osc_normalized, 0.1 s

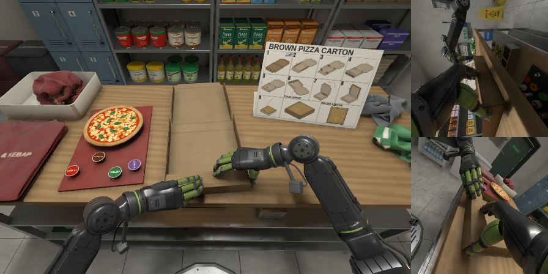R 390 -89 49, 1 27 -96, 19 95 26, 96, tips 15 -13 123, 21 106 124, 4 106 126, -13 107 122, -27 102 104. L 363 73 47, 77 -26 -59, 19 97 -17, 96, tips 13 15 122, 22 -106 124, 4 -107 125, -13 -107 121, -28 -105 102. Base. Head 0 49. Camera 99 -1 577, 66 0 -75, 0 -100 0

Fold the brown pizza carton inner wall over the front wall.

[0.000, 0.000, 0.000, 0.000, 0.000, 0.000, -0.84, 0.007, 0.007, 0.002, 0.000, 0.000, 0.000, 0.000, 0.000, 0.000, 0.000, 0.000, 0.000, 0.000, 0.000, 0.000, 0.000, 0.007, 0.003, 0.005, -0.005, 0.007, -0.87, 0.000, 0.000, 0.000, 0.000, 0.000, 0.000, 0.000, 0.000, 0.000, 0.000, 0.000, 0.000, 0.000, 0.000, 0.000, 0.000, 0.000, 0.000, 0.000, 0.000]
